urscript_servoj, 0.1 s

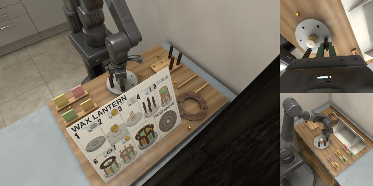R joints 4 33 96 0 51 -64, 494 -94 113, 0 0 -100, 87 -50 0, 15. Torso joints 462. Base. Camera 944 -339 760, -44 35 -83, 61 79 1
servoj([0.0670, 0.5680, 1.6811, 0.0053, 0.8916, -1.1233])
rq_move(220)
set_torso([0.462])
set_base([0.000, 0.000, 0.0000])

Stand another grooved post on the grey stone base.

servoj([0.0690, 0.5702, 1.6796, 0.0052, 0.8918, -1.1251])
rq_move(185)
